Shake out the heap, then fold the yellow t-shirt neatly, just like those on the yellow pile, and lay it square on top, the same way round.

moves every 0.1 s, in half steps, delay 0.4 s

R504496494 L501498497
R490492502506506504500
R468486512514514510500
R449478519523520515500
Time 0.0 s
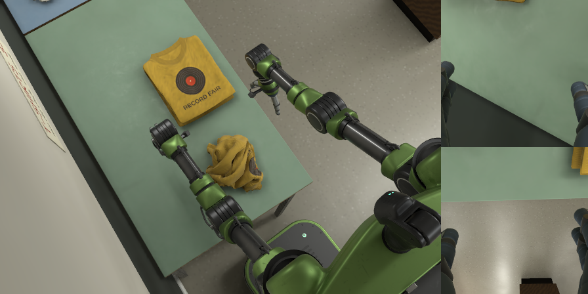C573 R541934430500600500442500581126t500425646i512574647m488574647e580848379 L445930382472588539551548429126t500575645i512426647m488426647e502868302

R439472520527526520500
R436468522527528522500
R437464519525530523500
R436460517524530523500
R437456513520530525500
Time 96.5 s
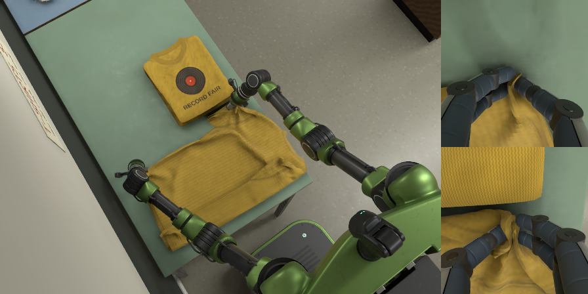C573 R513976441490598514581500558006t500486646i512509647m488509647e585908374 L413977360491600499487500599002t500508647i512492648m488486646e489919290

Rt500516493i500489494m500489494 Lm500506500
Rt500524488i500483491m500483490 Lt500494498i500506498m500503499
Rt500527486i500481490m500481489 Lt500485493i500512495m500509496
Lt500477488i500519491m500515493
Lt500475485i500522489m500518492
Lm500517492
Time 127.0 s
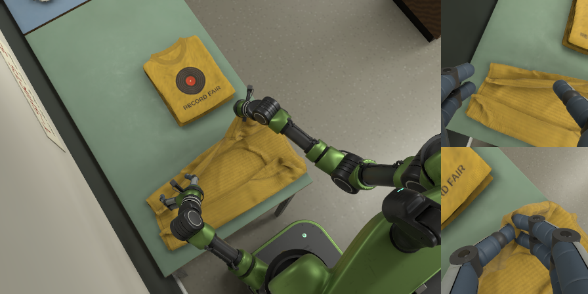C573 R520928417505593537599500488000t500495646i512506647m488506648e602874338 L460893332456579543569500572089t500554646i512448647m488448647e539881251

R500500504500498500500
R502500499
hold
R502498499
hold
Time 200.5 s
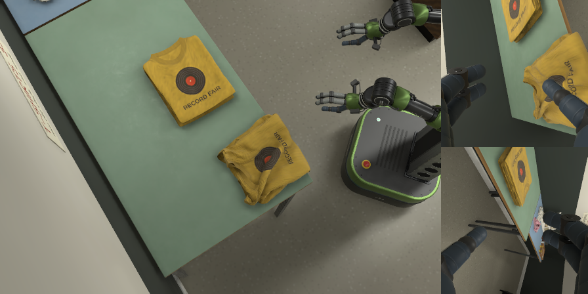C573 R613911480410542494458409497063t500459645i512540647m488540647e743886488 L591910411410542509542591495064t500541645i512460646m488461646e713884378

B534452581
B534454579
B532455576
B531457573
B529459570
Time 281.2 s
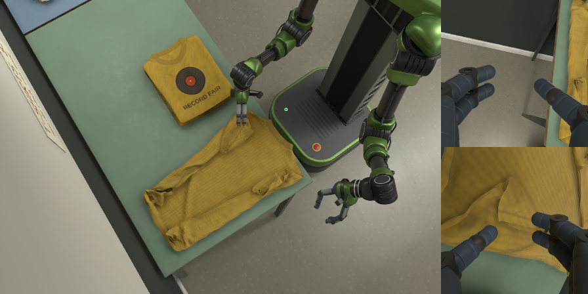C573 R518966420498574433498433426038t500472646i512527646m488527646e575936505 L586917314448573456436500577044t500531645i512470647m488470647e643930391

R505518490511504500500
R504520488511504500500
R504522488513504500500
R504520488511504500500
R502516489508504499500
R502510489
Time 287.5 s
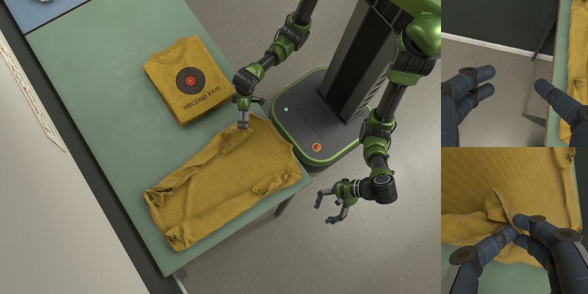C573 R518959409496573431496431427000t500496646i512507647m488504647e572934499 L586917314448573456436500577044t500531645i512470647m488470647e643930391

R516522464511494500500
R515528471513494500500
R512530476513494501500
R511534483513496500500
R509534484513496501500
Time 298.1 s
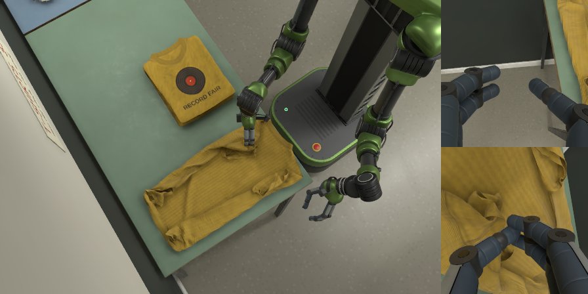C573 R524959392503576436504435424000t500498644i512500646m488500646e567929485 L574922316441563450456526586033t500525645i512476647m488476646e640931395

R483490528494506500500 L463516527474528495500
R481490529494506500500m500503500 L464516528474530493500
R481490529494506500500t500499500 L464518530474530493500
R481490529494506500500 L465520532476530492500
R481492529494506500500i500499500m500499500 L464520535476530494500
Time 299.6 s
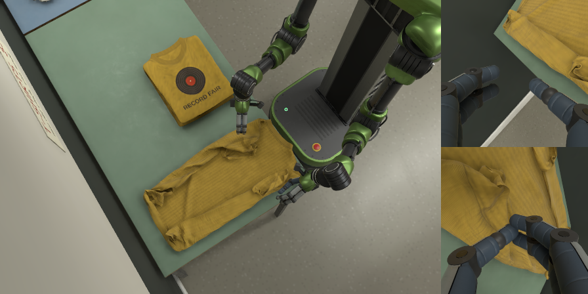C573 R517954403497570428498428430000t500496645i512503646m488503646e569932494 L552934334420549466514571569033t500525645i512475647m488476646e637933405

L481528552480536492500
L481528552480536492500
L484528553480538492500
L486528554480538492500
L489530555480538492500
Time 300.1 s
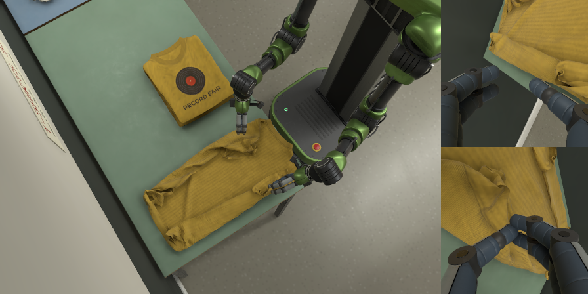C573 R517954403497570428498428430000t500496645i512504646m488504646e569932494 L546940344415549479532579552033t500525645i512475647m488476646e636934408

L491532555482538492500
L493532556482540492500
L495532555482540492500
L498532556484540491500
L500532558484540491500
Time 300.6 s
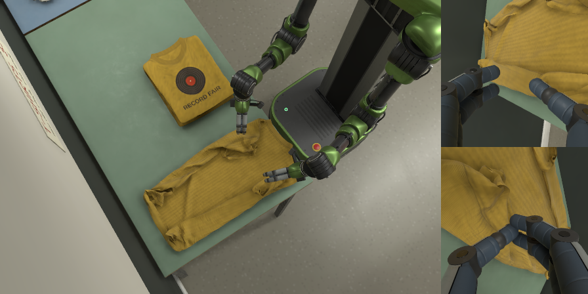C573 R517954403497570428498428430000t500496645i512504646m488504646e569932494 L543946355414551494547583530033t500525645i512475647m488476646e637935411

L503532559484540491500
L506534557483542489500
L508534557483542489500
L509534554486542490500
L511534553486542490500
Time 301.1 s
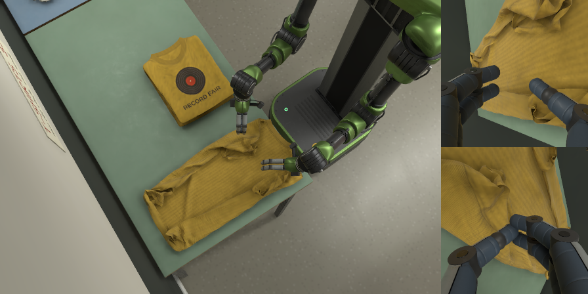C573 R517954403497570428498428430000t500496645i512504646m488504646e569932494 L542953367419557513558581503033t500525645i512475647m488476646e638935415

L514532550488540490500
L512524538491530493500
hold
hold
hold
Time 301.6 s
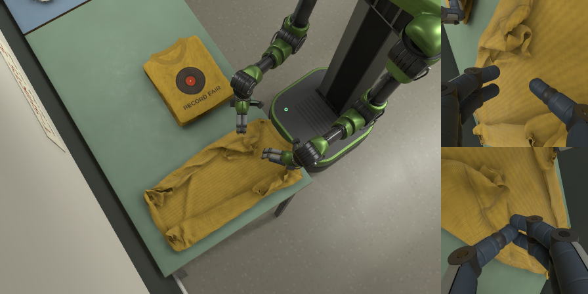C573 R517954403497570428498428430000t500496645i512504646m488504646e569932494 L544960377428564527561577479033t500525645i512475647m488476646e638936417

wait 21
Ri500500499
hold
hold
Ri500499500
Rt500501499
hold
hold
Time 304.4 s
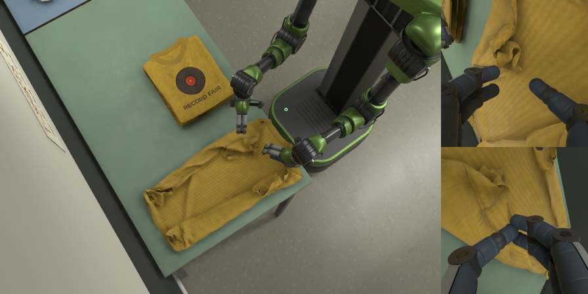C573 R517954403497570428498428430000t500496644i512504646m488504646e569932494 L545963381433567533560575471033t500525645i512475647m488476646e639936418

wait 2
R498496507497500499500 L489494498504486500500i500501500
R496494512t500495500i500504500m500504500 L477490496511474500500t500497499i500503499m500503499
R494494517t500485501i500514501m500514501 L469488492515464501500t500499500i500502500m500501500
R492492520496500500500t500480501i500520501m500520501 L469488490518460502500t500496499i500503499m500503499
R493492522t500482500i500518500m500518500 L469488490518460502500t500493499i500506499m500505499
R493492522t500489500 L471488490519460499500t500500501i500499500m500500501
R495492521497500499500t500496500 L473490491519460499500
R494492519496500500500i500502500 L475492490521460499500t500504501i500497501
R495492521 L475492490520460497500m500499500
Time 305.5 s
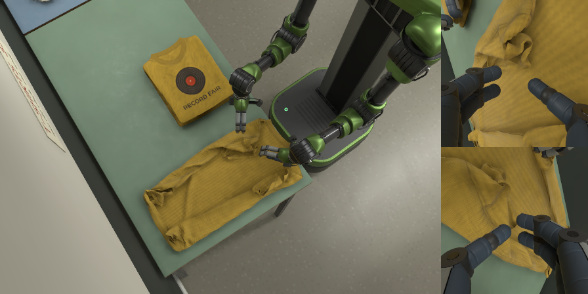C573 R516953405498569427498427431013t500484645i512514647m488514647e569933495 L541961380428564526563576487030t500524645i512478646m488477646e637936417

R495492521 L478492491520460497500
R495492521498500501500 L479494491521460494500
R495492521496500500500 L482496492521460494500
R495492521 L485496493521460494500
R495492521496500500500 L487496494521462492500
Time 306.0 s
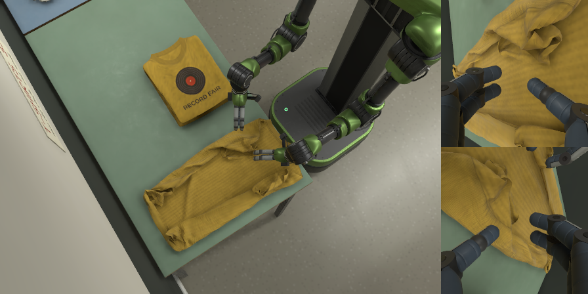C573 R515952409498567426497426433034t500474645i512525646m488525646e570933498 L535960377423562513564576515030t500524645i512477647m488477647e635935415

R497492520 L489496493521462492500
R497492520496500501500 L490498495522462490500
R497492520 L492500496522462490500
R497492520496500500500 L494502500524464489500
R497490520 L494500502524464489500
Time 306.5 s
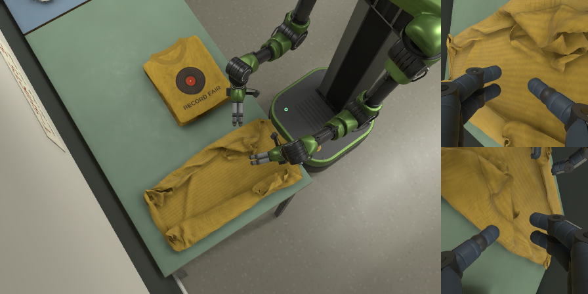C573 R513950413498565424497424435034t500474645i512525646m488525646e570934500 L531959375424565500559569543030t500524645i512477647m488477647e632934414

R497490520 L496500501523464487500
R497490520496500501500 L497500503522464485500
R497492520 L500502504522464485500
R497492520496500501500 L502502506522464485500
R497492520 L503502507522466485500
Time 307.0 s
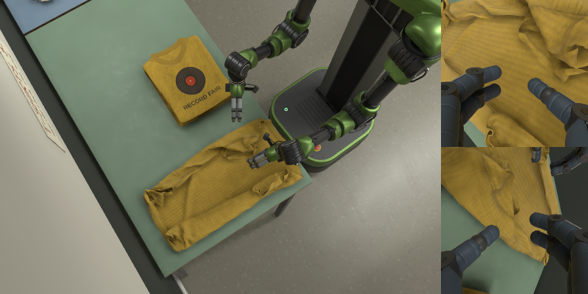C573 R512949417498563423497423437034t500474645i512525646m488525646e571935502 L529959374430571492549556567030t500524645i512477647m488477647e629934413

R499492520496500500500 L503502509523466483500
R499490520 L505502513523466483500
R499490520496500501500 L507502514523468481500
R499490520496500501500 L508502516523468481500
R499490520 L509500518524468478500
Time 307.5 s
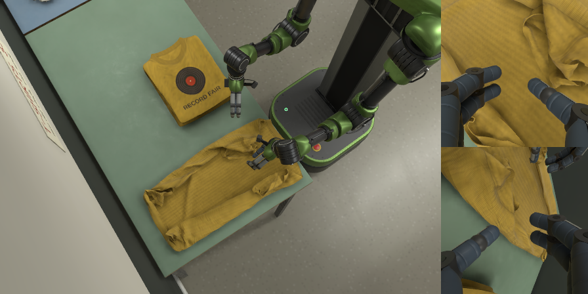C573 R511947421498562421498421438034t500474645i512525646m488525646e572935505 L529960375441579487534539585030t500524645i512477647m488477647e626933411

R499490520496500501500 L510498520524468478500
R499490522 L510498522524470478500
R499492522496500501500 L513498523524470478500
R501492519 L514496525523470476500
R501490519496500501500 L514494525521472477500
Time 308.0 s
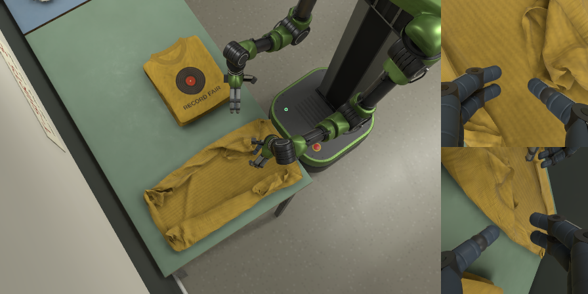C573 R511945425498560420498420440034t500474645i512525646m488525646e573935506 L530961377455588489517521596030t500524645i512477647m488477647e624932410

L509494518515480484500
hold
L504498505
hold
hold
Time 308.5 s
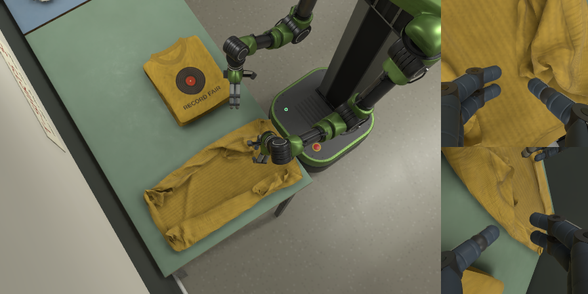C573 R511944428497558418498418442034t500474645i512525646m488525646e575936508 L533961382471596496498504600030t500524645i512477647m488477647e621930409

hold
hold
hold
R503500501 L502500499
L504500499
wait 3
R503498501 L498512501500500496500
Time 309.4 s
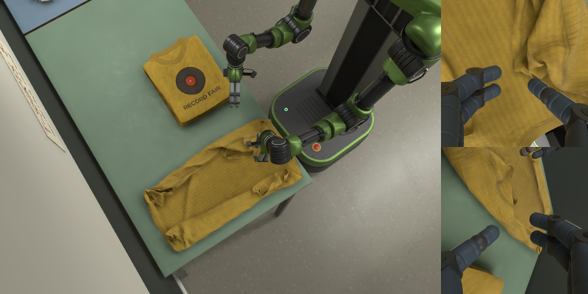C573 R510943429497557418499418443034t500474645i512525646m488525646e575936509 L534960383475597498493500600030t500524645i512477647m488477647e620930409

L494526500501500491500t500496499i500503499m500503499
L491536499501500487500t500498500i500502500m500502500
L491540499501500485500t500496499i500504499m500503499
L491540499501500485500t500501500i500499500m500499500
L492540501501500487500t500501500i500499500m500500501
L494534502501500491500t500501501i500499501m500499501
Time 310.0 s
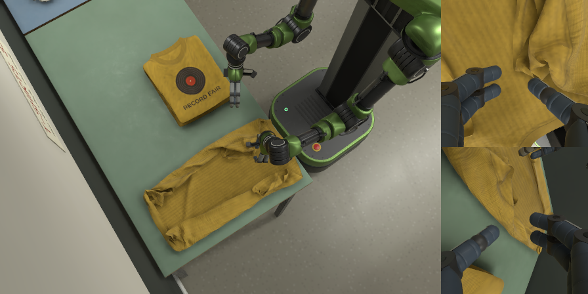C573 R511943429497557418499418443034t500474645i512525646m488525646e575936509 L534962383477597498493500600029t500523645i512478647m488478646e620930409

L498526505
L500522506
L500518506
L503518507
L502516506
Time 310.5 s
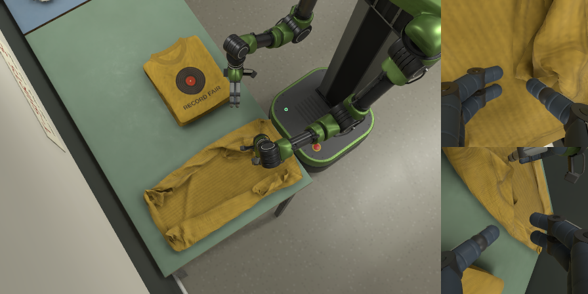C573 R511943429497557418499418443034t500474645i512525646m488525646e575936509 L532970383487599499493500600027t500522645i512479646m488479647e615928407

L502512506
hold
hold
hold
hold
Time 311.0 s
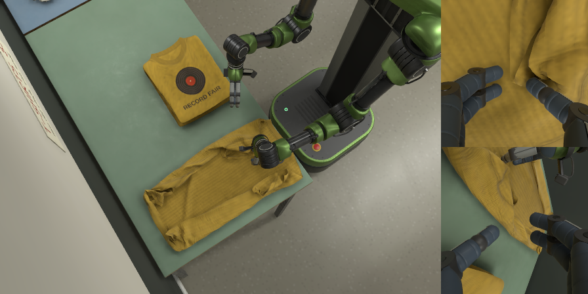C573 R511943429497557418499418443034t500474645i512525646m488525646e575936509 L532975384488599499493500600026t500522646i512479647m488479647e615928408

Lt500495500i500506500m500506500
hold
Lt500495500i500506500m500506500
Lt500495500i500506500m500506500
Lt500495500i500506500m500506500
Lt500495500i500506500m500506500
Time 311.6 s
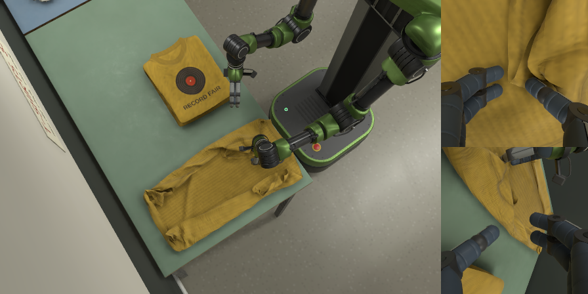C573 R511943429497557418499418443034t500474645i512525646m488525646e575936509 L532976384488599499493500600022t500520646i512481647m488481647e616928408

Lt500494500i500507500m500506500
Lt500494500i500507500m500506500
Lt500494499i500507499m500506499
Lt500494499i500507499m500506499
Lt500495500m500506500
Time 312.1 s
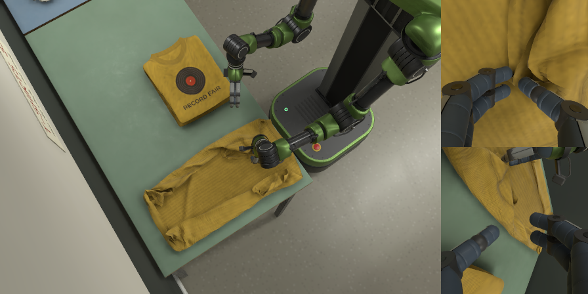C573 R511943429497557418499418443034t500474645i512525646m488525646e575936509 L532976384488599499493500600006t500512646i512490647m488489647e616928408

Lt500495500
Lt500497499i500504498m500501499
Lt500489495i500512495m500508496
Lt500480489i500519491m500515492
Lt500475485i500523488m500519490
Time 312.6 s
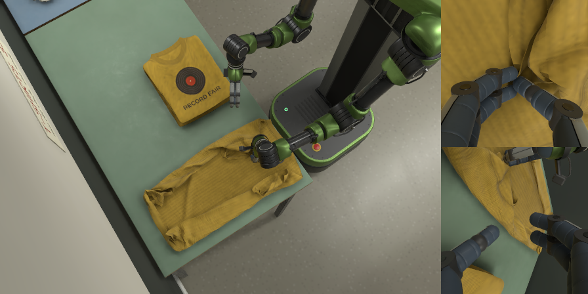C573 R511943429497557418499418443034t500474645i512525646m488525646e575936509 L532976384488599499493500600000t500507646i512495648m488497647e616928408

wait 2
L503486497499498503500
L504474492498498507500
L505464490499496509500
L505460490500496511500
L504460488500496511500t500479487
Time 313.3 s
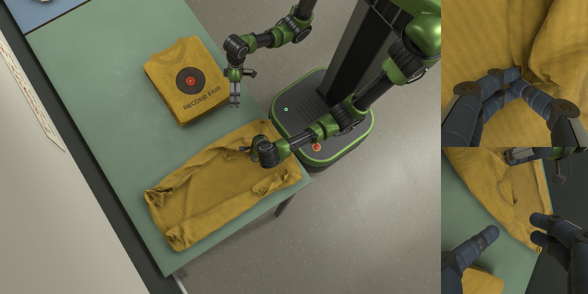C573 R511943429497557418499418443034t500474645i512525646m488525646e575936509 L532976384488599499493500600000t500503645i512497648m488500646e616928408

L505462490499496509500
L504472492
L503484497500498504500
hold
hold
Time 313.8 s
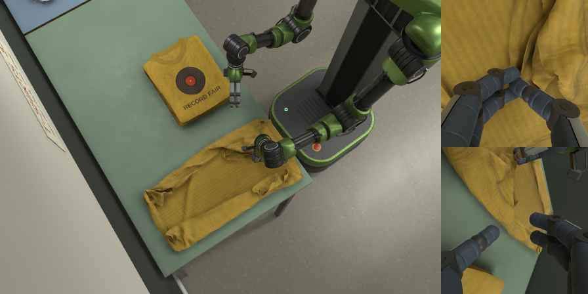C573 R511943429497557418499418443034t500474645i512525646m488525646e575936509 L532969382481598498490500600000t500503644i512497648m488500646e618929408

hold
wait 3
R490490502495512493500 L497480503498498507500
R476480505489524489500 L492462507497496516500
R467472508486534486500 L488446509497494520500
R464470511486538484500 L487442511496492523500
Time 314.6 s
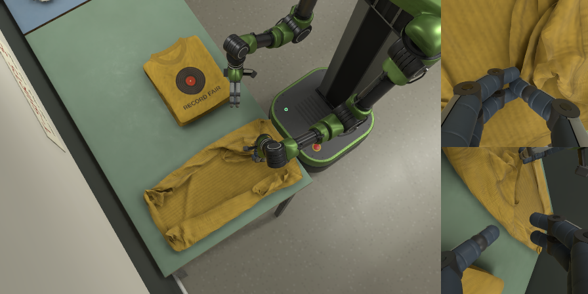C573 R511943429497557418499418443034t500474645i512525646m488525646e575936509 L532966381479598498489500599000t500503644i512497648m488500646e619929408

R463470514485538482500 L487440511496492525500
R461472517487538481500 L485442512496492525500
R462472518486538480500 L479444518498494522500
R464472518486538480500 L472448528497494520500
R465472521486538480500 L466452536497496516500
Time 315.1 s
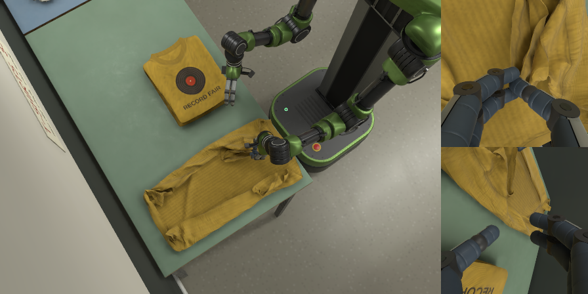C573 R506940430488553416484415449034t500474645i512525646m488525646e574936509 L530959382470595495486500599000t500503644i512497648m488500646e621930409

R466474523486536480500 L465454539497496516500
R467476525486536480500 L463454539497498516500
R469476525486536480500 L464454541497498516500
R471478526487536477500 L463452539497498516500
R472478528487534477500 L464454541497496516500
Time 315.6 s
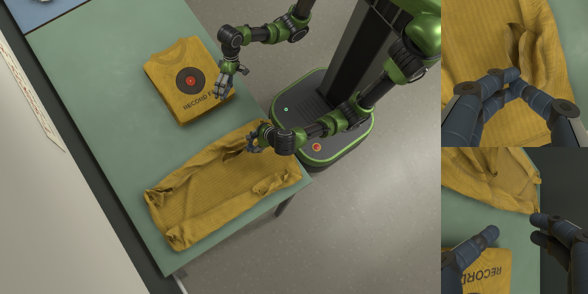C573 R498934433472547416461415465034t500474645i512525646m488525646e572936509 L525948386457590492481500598000t500503644i512497648m488500646e623931412

R473478529487534477500 L460462547497498514500
R475478531487532477500 L456472555498498511500
R478480532487532477500 L452478561497500510500
R478482532486532475500 L451482563499500509500
R480482533488532474500 L451482563499500509500
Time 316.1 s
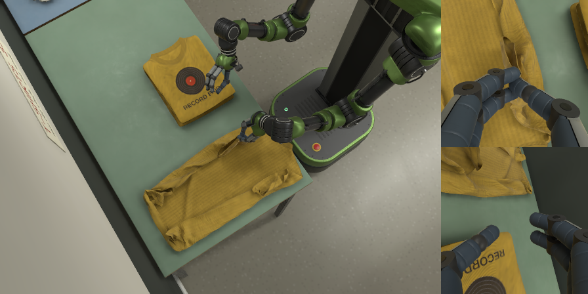C573 R491930439459545421442420485034t500474645i512525646m488525646e571935510 L517939394448584489479500598000t500503644i512497648m488500646e620931414

R480484533488530474500 L451486563499500509500
R483484534488530474500 L450496566500502506500
R485484533488530474500 L449508568501504502500
R487484535488530474500 L449518568
R489486534488528473500 L449522570501504497500
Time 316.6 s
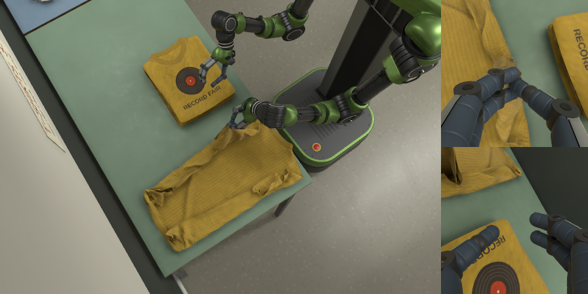C573 R485926445449546427428431507034t500474645i512525646m488525646e569935511 L507934405442581487479500598000t500502644i512497648m488500646e616930417

R492488535490528472500 L449524568501504497500
R494488534490526472500 L455520562501504497500
R496488536490526472500 L480504531500502500500
R499488532490524474500 L507488497499500503500
R502490523493518481500 L519482482
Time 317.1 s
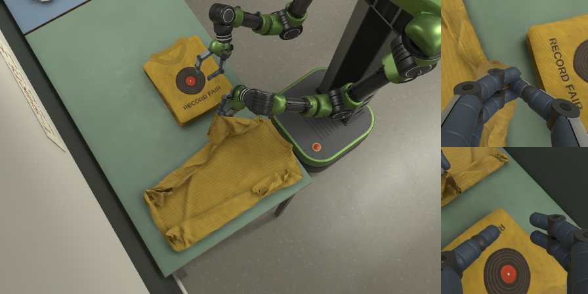C573 R481923452444550435420447528034t500474645i512525646m488525646e567935512 L496936419441580488480500598000t500502644i512497648m488500646e610928421

hold
hold
hold
L502498499
hold
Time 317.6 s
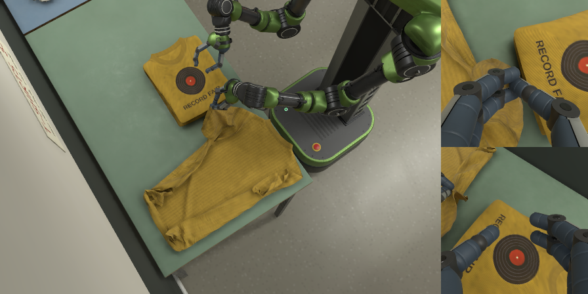C573 R480921459443557441418465545034t500474645i512525646m488525646e566935513 L492937424441580489481500598000t500502644i512497648m488500646e607926422

hold
L504498499
R504496499
L503498497
hold
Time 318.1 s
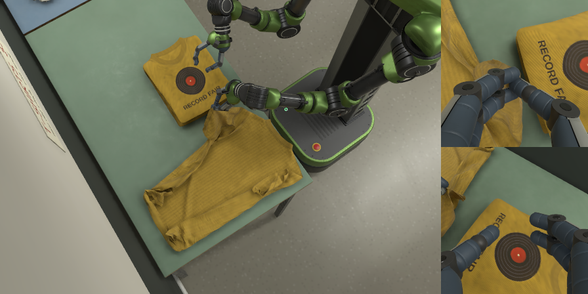C573 R480921459443557441418466547034t500474645i512525646m488525646e566935513 L493937424441580488481500598000t500502644i512497648m488500646e608927422

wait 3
R503496509497508491500 L515486484501498502500
R503492520493514481500 L529476468500498504500
R504490528490520474500 L541466455500496504500
R506488532490522472500 L545466449498496505500
R507488531489522470500 L547474444500496504500
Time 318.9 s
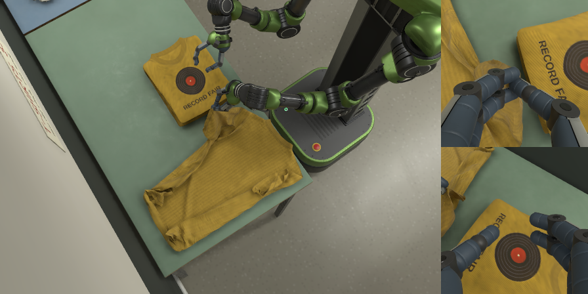C573 R480921459443558441418466547034t500474645i512525646m488525646e566935513 L493936423441580488481500598000t500502644i512497648m488500646e608927422

R510488533491522469500 L550486439501496502500
R512488532491520469500 L551492436500496500500
R513488529491518471500 L553496435499496498500
R510492522492514479500 L553498435499496498500
R507496512496508489500 L553500435500496496500
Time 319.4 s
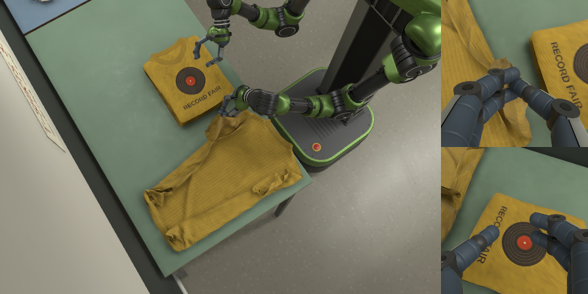C573 R481919466447565445422487561034t500474645i512525646m488525646e564934515 L501931413439578487479500598000t500502644i512497648m488500646e613929419

L552510434502494493500
L552522434502494489500
L550532434503496486500
L551536436505496485500
L553538435504496483500
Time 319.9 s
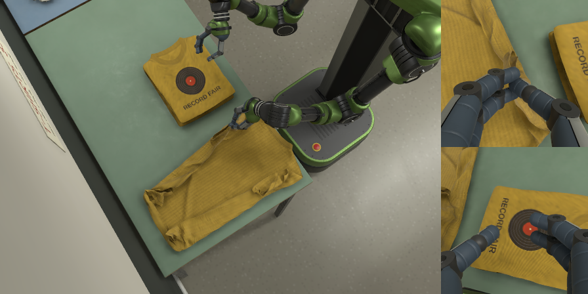C573 R482918470451569447427500568034t500474645i512525646m488525646e563934516 L510931401440579485476500597000t500502644i512497648m488500646e618931416

L551538436504496483500
L545546443504496482500
L538554452505496479500
L532562460506496476500
L528564462506494476500
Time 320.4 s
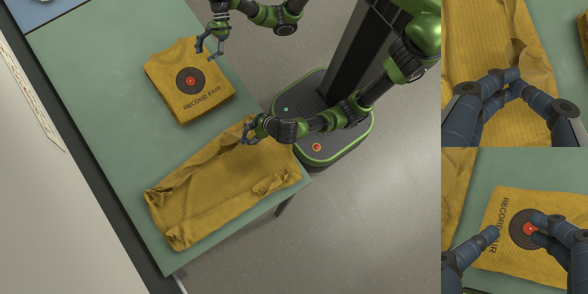C573 R482918470451569447427500568034t500474645i512525646m488525646e564934516 L520937387448584486473500596000t500502644i512497648m488500646e622931413

L527566464508494476500
L527566464508496476500
L522566473508498476500
L516566479506498476500
L510566486506498476500
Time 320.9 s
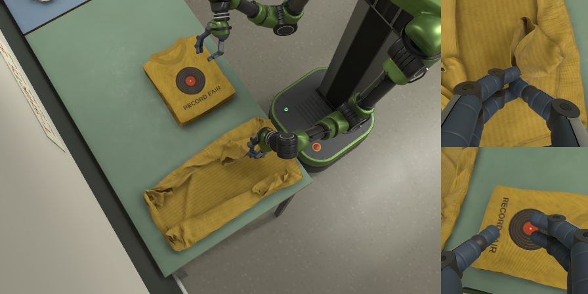C573 R482918470451569447427500568034t500474645i512525646m488525646e564934516 L528949378462592488470500596000t500502644i512497647m488500646e622931410

L507564491507500478500
L504544494505500485500
L504524499
hold
hold
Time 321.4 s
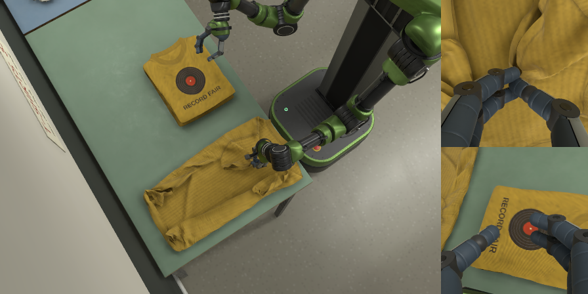C573 R482918470451569447427500568034t500474645i512525646m488525646e564934516 L531963373478597493469500595000t500502644i512497647m488500646e620930407

hold
hold
hold
hold
R501498502 L500500500
hold
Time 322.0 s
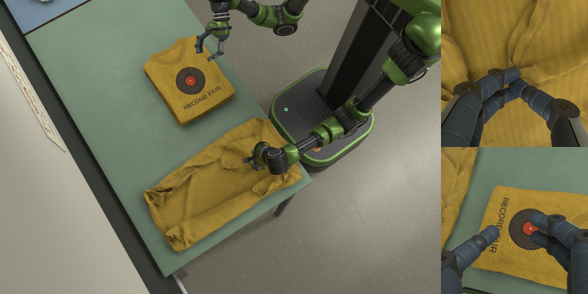C573 R482918470451569447427500568034t500474645i512525646m488525646e564934516 L532968373483598494469500595000t500502644i512497647m488500646e618929406

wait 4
L509502495500498500500
L517504487500496500500
L523506483500494500500
L525506482
L523510483501496497500
L520514484500498496500
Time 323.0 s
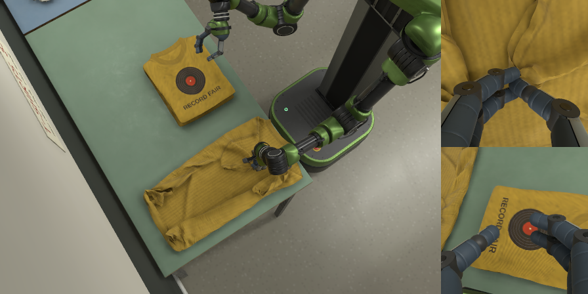C573 R482918470451569447427500568034t500474645i512525646m488525646e563934516 L532968372483598494468500595000t500502644i512497647m488500646e618929405

L516518486502498495500
L515518488502500495500
L512512491
hold
hold
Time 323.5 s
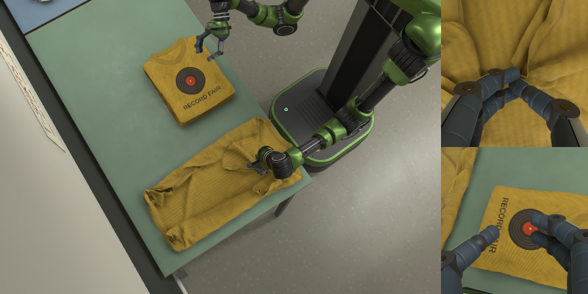C573 R482918470451569447427500568034t500474645i512525646m488525646e563934516 L536970369485599494466500594000t500502644i512497647m488500646e620929405

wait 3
L504504494500498500500
L506508487500496500500
L508510482500494500500
L510510481500494500500
L508506486
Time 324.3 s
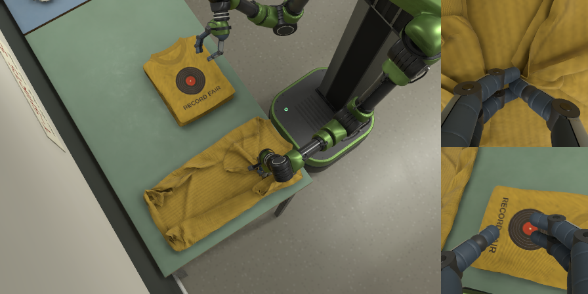C573 R482918470451569447427500568034t500474645i512525646m488525646e563934516 L538972367487599495466500594000t500502644i512497647m488500646e620929404

hold
hold
hold
hold
Lt500483489i500517490m500513492
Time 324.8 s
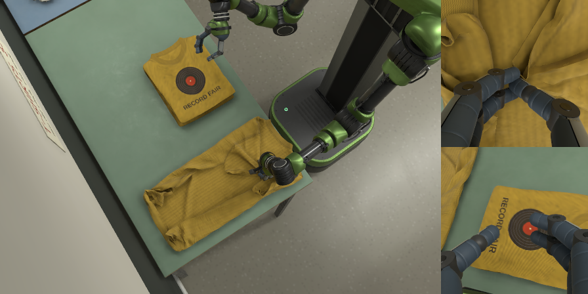C573 R482918470451569447427500568034t500474645i512525646m488525646e563934516 L539974364487599495463500593000t500502644i512497647m488500646e621929403

Lt500496496i500504495m500501497
Lt500511500i500489499m500488500
Lt500516502i500485500m500484501
Li500486501m500485502
hold
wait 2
